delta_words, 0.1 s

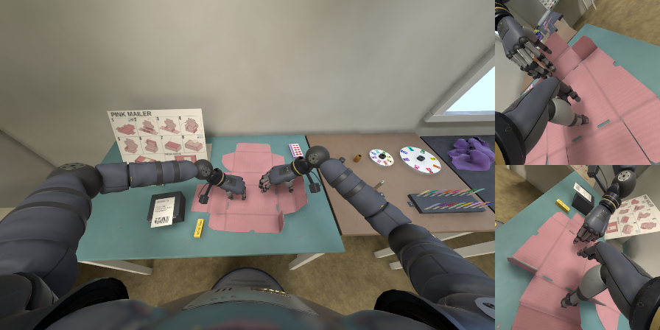R 118 595 336, 0 100 -1, -100 0 6, 96, tips 15 -12 123, 20 101 126, 4 106 125, -12 107 121, -27 103 103. L -43 655 331, 6 100 4, -100 6 6, 22, tips 15 -20 128, 16 -71 128, 6 -44 71, -10 -40 62, -21 -39 56. Base. Head 2 52. Camera 1498, 0 79 62, 100 0 0

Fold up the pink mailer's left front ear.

R left 38 down 29 tipaway 0t500500500i500504498m500500500r500500500l500502500 L left 38 down 2 near 27 tipaway 2 cw 4 tipright 4 open 24t500515494i499484491m500500503r500500503l500500503 B500500500 E499500
